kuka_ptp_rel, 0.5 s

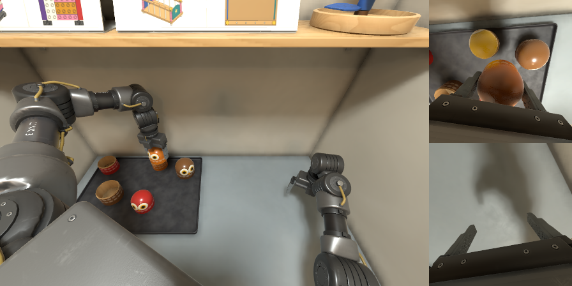R joints 37 -10 -10 70 -5 -108 18, 612 -116 103, 0 0 -100, 0 -100 0, 110. L joints 91 66 -107 91 -75 1 127, 463 528 170, -1 -1 -100, 20 -98 1, 80. Torso joints 796. Base. Head 29 43. Camera 123 41 738, 64 35 -68, 48 -88 0

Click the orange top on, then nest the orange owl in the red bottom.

R: PTP_REL {A1 -0.08, A2 0.00, A3 -0.01, A4 0.30, A5 -0.01, A6 -0.19, A7 0.01}
L: PTP_REL {A1 -1.62, A2 -4.83, A3 -2.95, A4 -20.45, A5 3.44, A6 6.40, A7 -9.05}
L: GRIP(70.2)
